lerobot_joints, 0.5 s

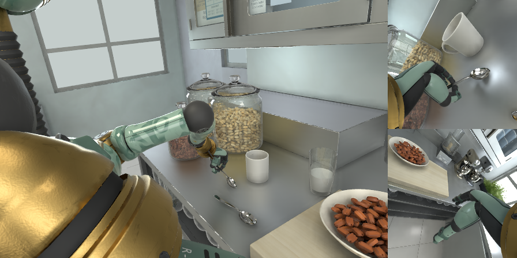R joints 146 69 83 111 101 98 -138, 346 -257 312, 0 0 -100, 100 0 0, 81, tips 13 -10 103, 18 89 104, 3 90 105. L joints 109 -3 -58 116 139 -36 -99, 332 455 45, -6 13 -99, -64 -76 -6, 0, tips 15 -28 90, 16 -44 92, 5 -36 60. Torso joints 757. Camera 341 -340 504, -10 93 -34, 99 7 -11
{"right_j1.pos": 146.4, "right_j2.pos": 69.0, "right_j3.pos": 83.4, "right_j4.pos": 110.6, "right_j5.pos": 100.5, "right_j6.pos": 98.3, "right_j7.pos": -138.0, "right_grip.pos": 100, "right_thumb_x.pos": 12.6, "right_thumb_y.pos": -10.3, "right_thumb_z.pos": 103.3, "right_index_x.pos": 17.8, "right_index_y.pos": 89.0, "right_index_z.pos": 104.3, "right_middle_x.pos": 3.4, "right_middle_y.pos": 89.6, "right_middle_z.pos": 105.3, "left_j1.pos": 109.1, "left_j2.pos": -2.8, "left_j3.pos": -57.5, "left_j4.pos": 116.0, "left_j5.pos": 139.1, "left_j6.pos": -36.5, "left_j7.pos": -98.6, "left_grip.pos": 0, "left_thumb_x.pos": 14.6, "left_thumb_y.pos": -27.8, "left_thumb_z.pos": 90.4, "left_index_x.pos": 15.8, "left_index_y.pos": -44.5, "left_index_z.pos": 91.6, "left_middle_x.pos": 5.3, "left_middle_y.pos": -36.5, "left_middle_z.pos": 59.7, "t1.pos": 756.7}

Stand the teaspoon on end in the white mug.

{"right_j1.pos": 146.4, "right_j2.pos": 69.0, "right_j3.pos": 83.4, "right_j4.pos": 110.7, "right_j5.pos": 100.6, "right_j6.pos": 98.2, "right_j7.pos": -138.0, "right_grip.pos": 100, "right_thumb_x.pos": 12.6, "right_thumb_y.pos": -10.3, "right_thumb_z.pos": 103.3, "right_index_x.pos": 17.8, "right_index_y.pos": 89.0, "right_index_z.pos": 104.3, "right_middle_x.pos": 3.4, "right_middle_y.pos": 89.6, "right_middle_z.pos": 105.3, "left_j1.pos": 118.1, "left_j2.pos": -10.1, "left_j3.pos": -51.0, "left_j4.pos": 113.0, "left_j5.pos": 127.2, "left_j6.pos": -15.2, "left_j7.pos": -91.6, "left_grip.pos": 0, "left_thumb_x.pos": 14.7, "left_thumb_y.pos": -29.3, "left_thumb_z.pos": 90.0, "left_index_x.pos": 15.7, "left_index_y.pos": -42.7, "left_index_z.pos": 90.6, "left_middle_x.pos": 5.2, "left_middle_y.pos": -36.4, "left_middle_z.pos": 60.5, "t1.pos": 757.0}
